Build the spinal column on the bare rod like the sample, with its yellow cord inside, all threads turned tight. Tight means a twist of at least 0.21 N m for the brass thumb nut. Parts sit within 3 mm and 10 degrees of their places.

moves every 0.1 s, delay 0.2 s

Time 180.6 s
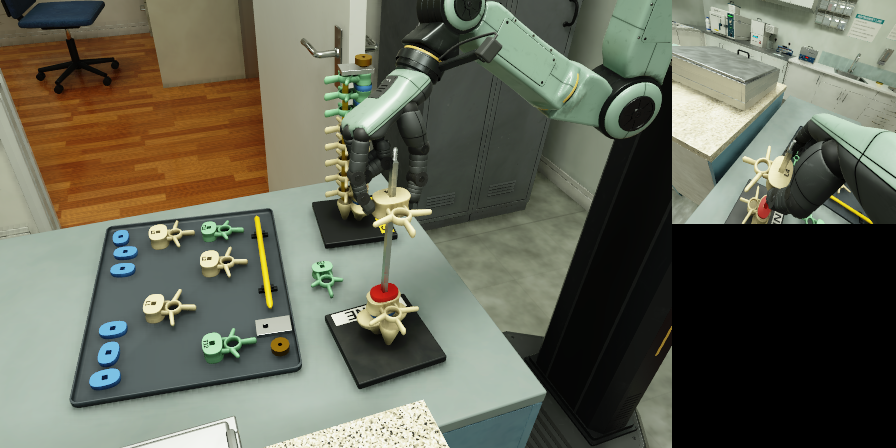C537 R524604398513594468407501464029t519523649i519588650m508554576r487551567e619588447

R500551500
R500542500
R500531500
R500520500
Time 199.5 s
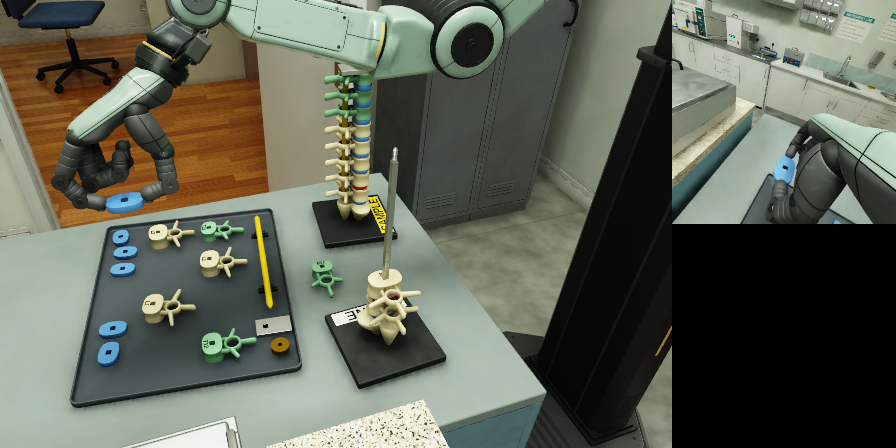C537 R444593382509594467404499470023t522527629i522585631m508553582r487550573e547557432

R544490513500498499500m500500497r500501497
R546489514
R547488515
R546487516500498498500m500500499r500500499
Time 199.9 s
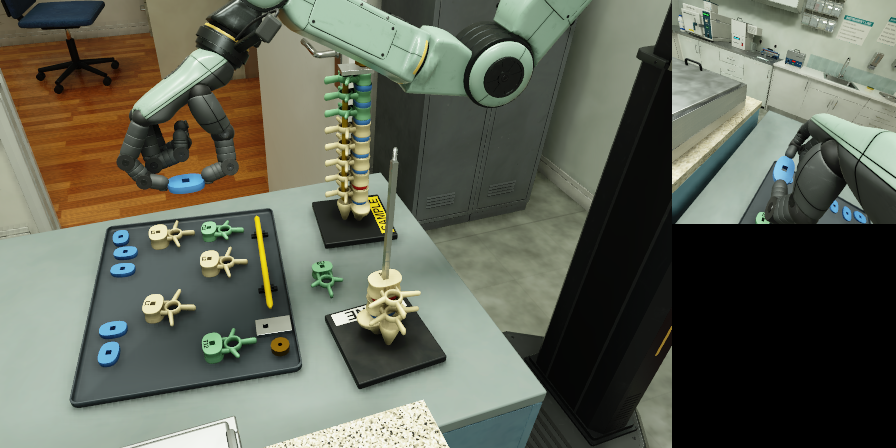C537 R463589388509594467405499469022t523527629i523584630m508553580r487550571e561569435

R546487516
R545487516
R546487516500498499500
R546488515
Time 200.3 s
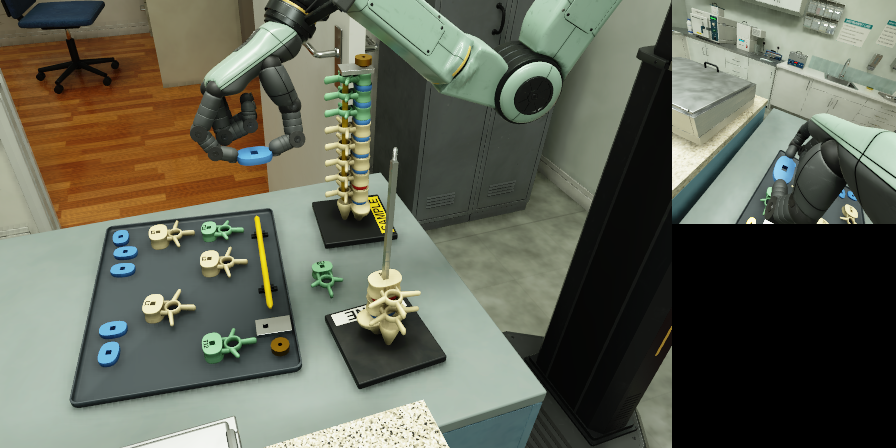C537 R483584395510594467405499468022t523527629i523584630m508553578r487551570e574578439

R547490513
R547492511501498498500
R546496508
R543499505500498499500
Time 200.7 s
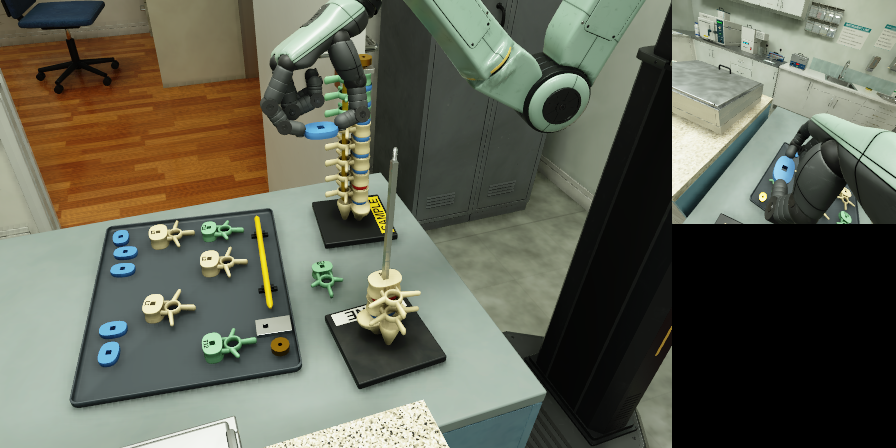C537 R506578402510594468406499467022t523527629i523584630m508553578r487551569e590584443

R533501502
R522502501
R511502500t499503500i500496499
Rt499502500i500497500m500500501r500500501
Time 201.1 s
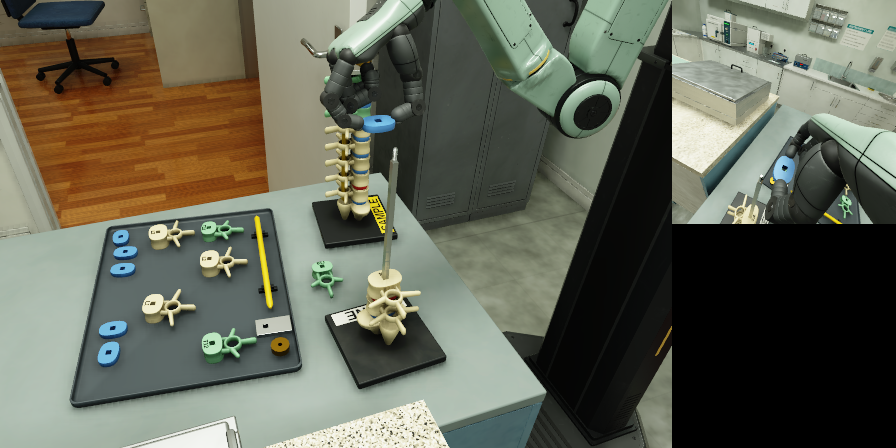C537 R521578403511594468406499465022t523527629i523584630m508553578r487551569e602587445

Rm500500502r500500502
Rm500500503
R501500499r500499502
R503502493
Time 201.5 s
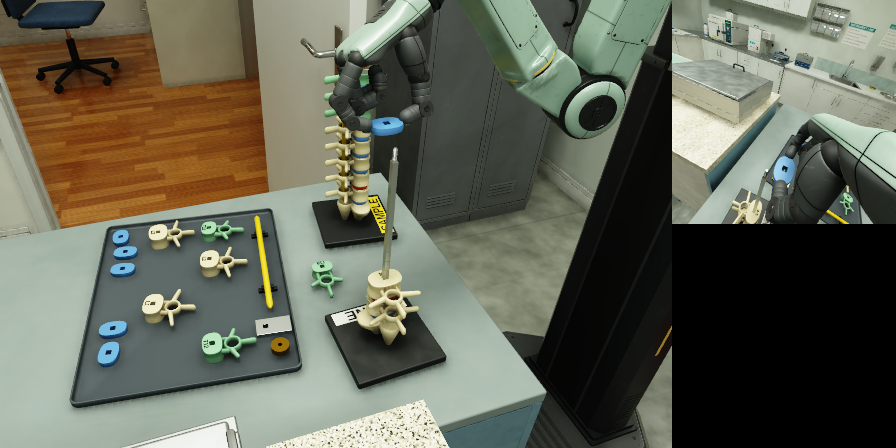C537 R522579403512594468406500465022t522527629i522584631m508553580r487550571e602587445

R505503488
R506503487
R506504489
R504505493
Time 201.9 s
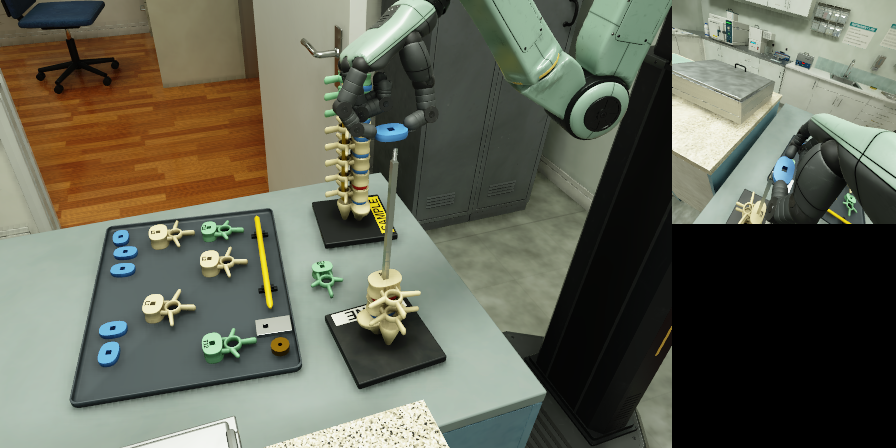C537 R524580399512594468406500465023t522527629i522584631m508553581r487550572e604587444

R501507498
R500509500
R500510500
R500512500
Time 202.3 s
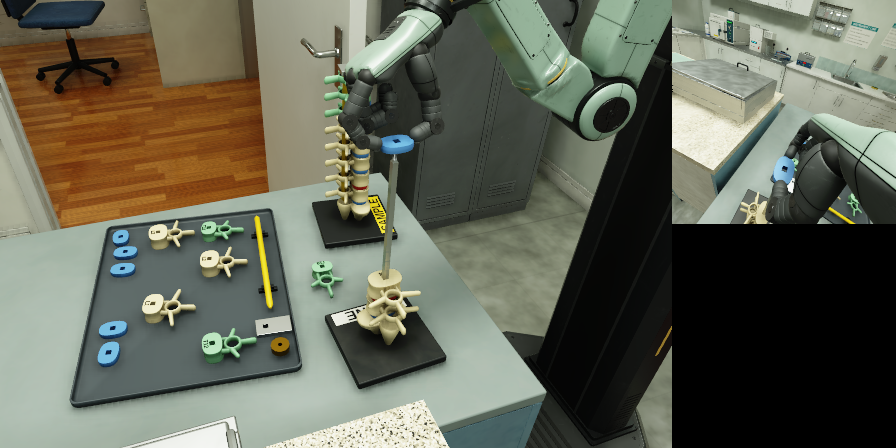C537 R525583397512594468406500465023t522527629i522584631m508553581r487550572e607588445

R500515500
R500517500
R500518500
R500518500
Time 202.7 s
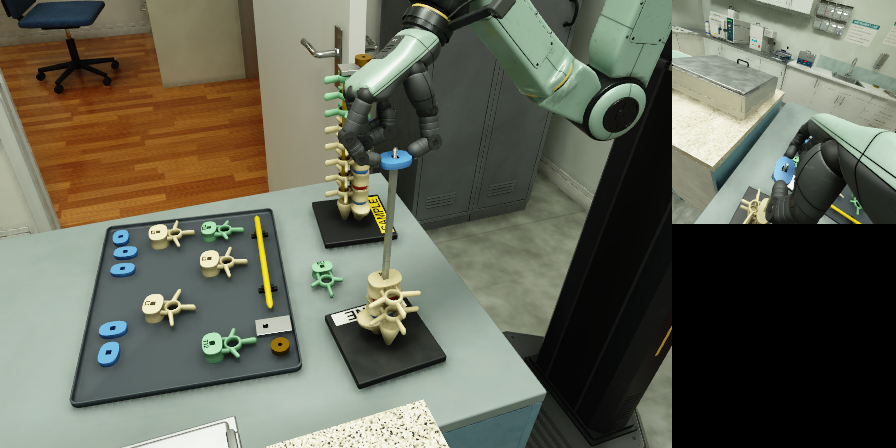C537 R525588397512594468406500465023t522527629i522584631m508553581r487550572e611588445

R500516500
R500509500
hold
hold
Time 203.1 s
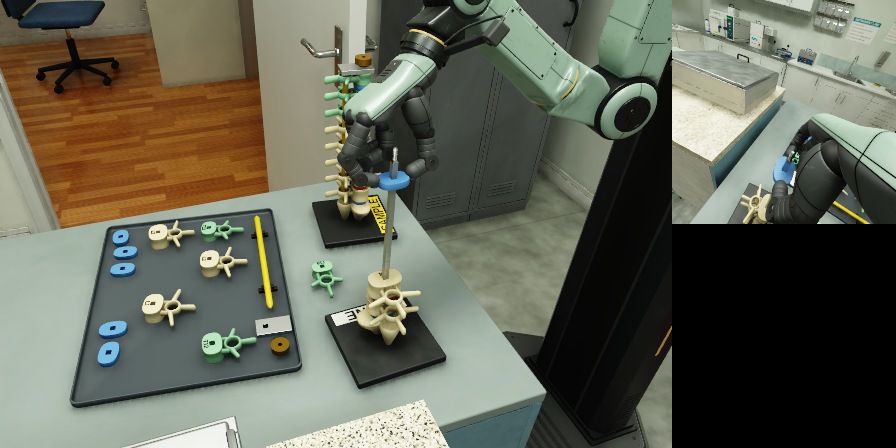C537 R524596397512594468406500465023t522527629i522584631m508553581r487550572e616588447

hold
R500501500
R500506500e500506500
R500513500e499514500
R500519500e500519500
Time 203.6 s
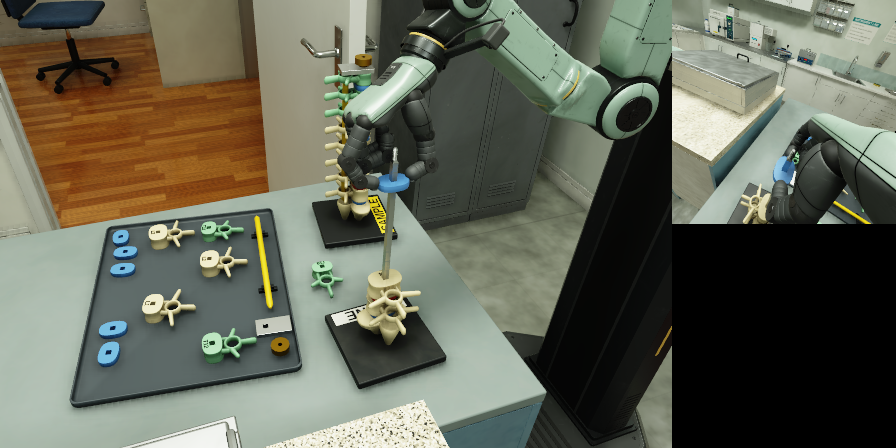C537 R525597397512594468406500465023t522527629i522584631m508553581r487550572e616589447

R500523500e502520500
R500524500e503520501
R500522500e501520500
R500520500e500520500
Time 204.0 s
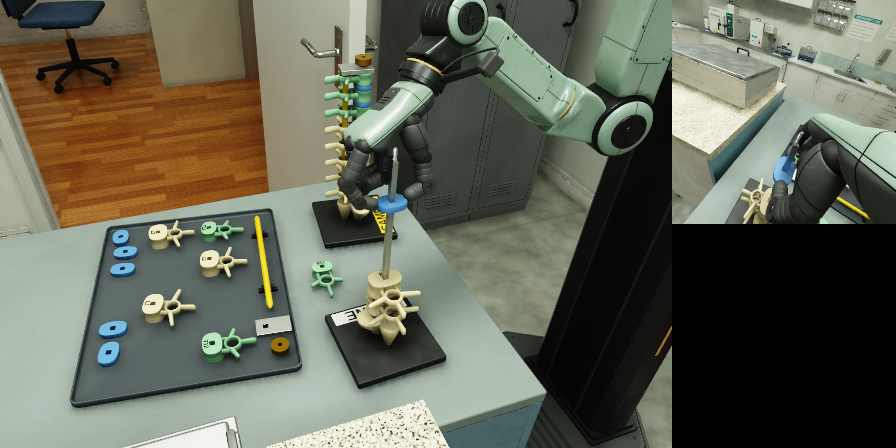C537 R525606397512594468406500465023t522527629i522584631m508553581r487550572e617596447

R500519500e499520500
R500519500e499520500
R500519500e499520500
R500520500e500520500
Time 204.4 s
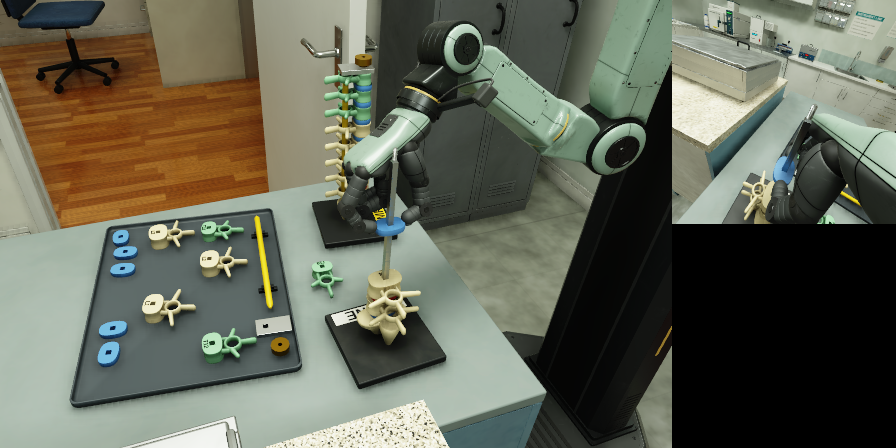C537 R525616397512594468406500465023t522527629i522584631m508553581r487550572e617607447

R500520500e500520500
R500520500e499520500
R500520500e499520500
R500517500e498520500
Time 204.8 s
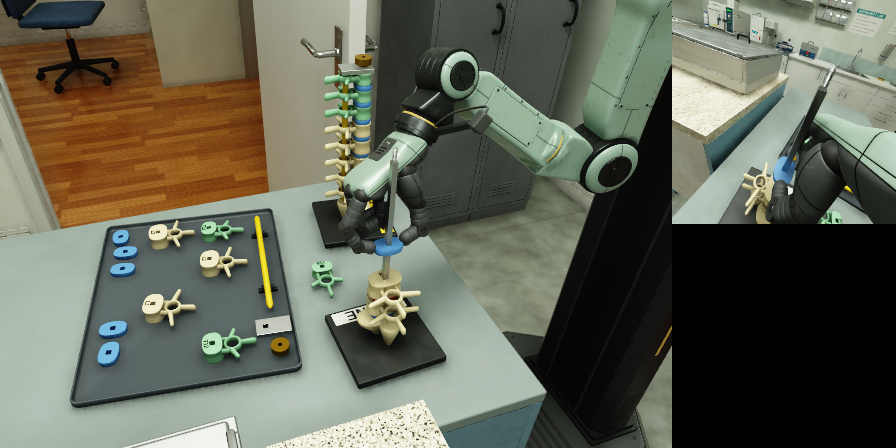C537 R525624397512594468406500465023t522527629i522584631m508553581r487550572e617614447

R500511500e496518499
R500505500e497510499
R500501500
hold
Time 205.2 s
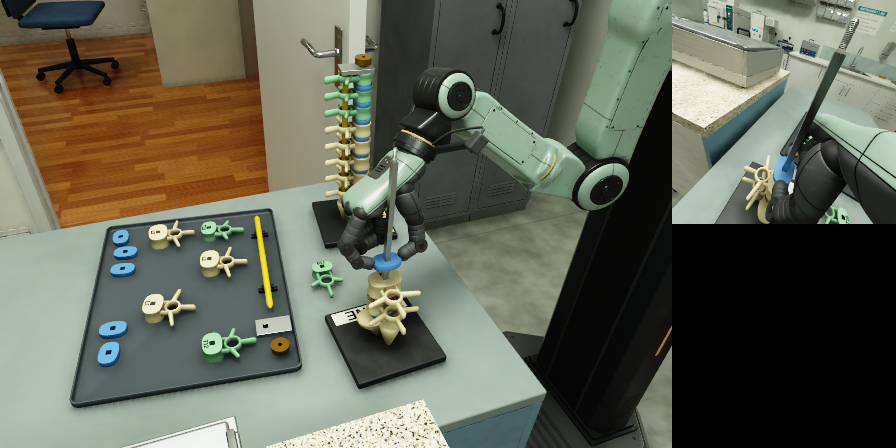C537 R524631397512594468406500465023t522527629i522584631m508553581r487550572e616623447

hold
hold
R500509500
R500517500
R500516500
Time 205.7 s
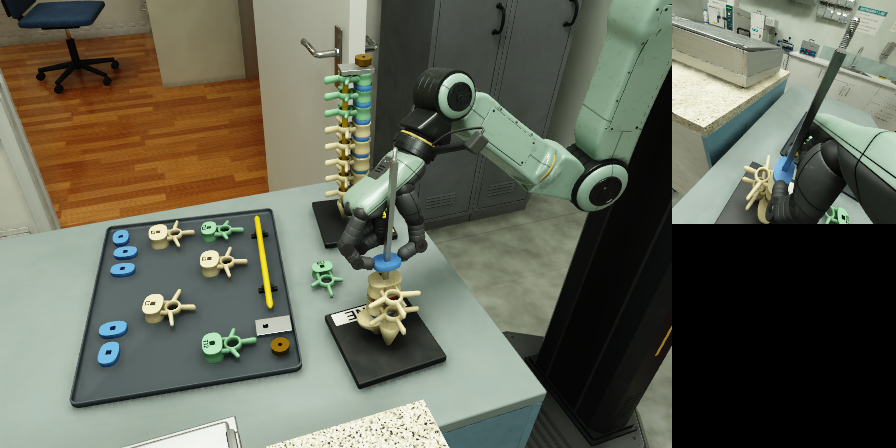C537 R525631397512594468406500465023t522527629i522584631m508553581r487550572e616623447

R500511500
hold
hold
hold
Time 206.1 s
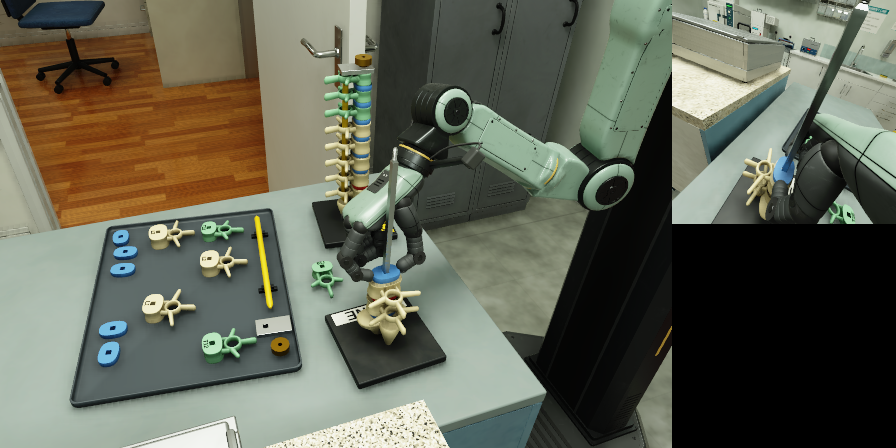C537 R525637397512594468406500465023t522527629i522584631m508553581r487550572e619623447

Rt500501499i500499499
Rt500500499i500499500
Rt500499500i500501500
hold
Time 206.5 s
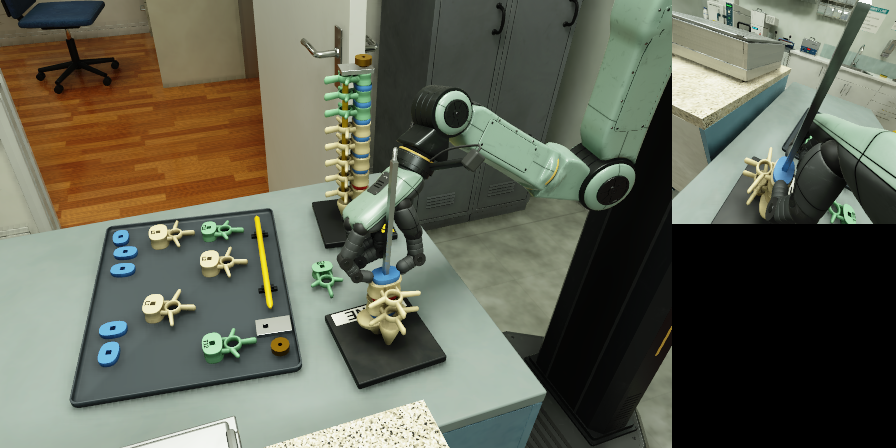C537 R525637397512594468406500465023t522527629i522585631m508553581r487550572e619623447

Rt500498501i500501500
Rt500498500i500501500
Rt499495500i499504499
Rt500497500
Rt500499500i500503500m500500504r500499504
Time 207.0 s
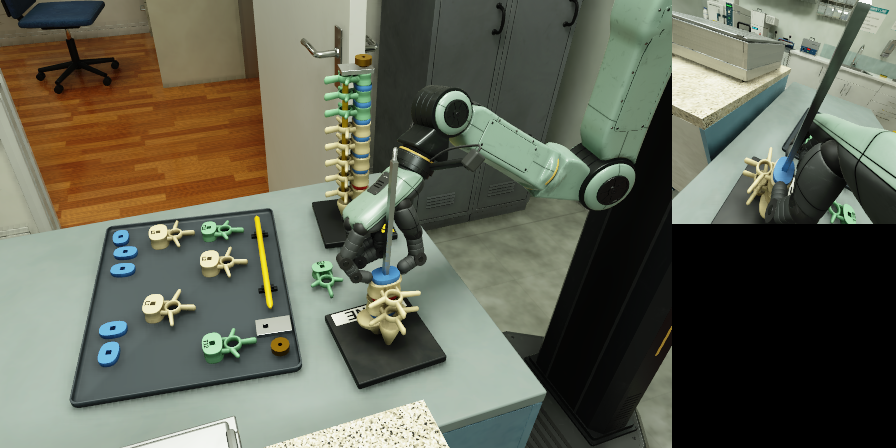C537 R525637397512594468406500465026t522524629i522586631m508553581r487550572e619623447

Ri500501500m500499506r500499505
R499495503t500501499m500500506r500499506
R498484507m500500504
R496479511m500500503
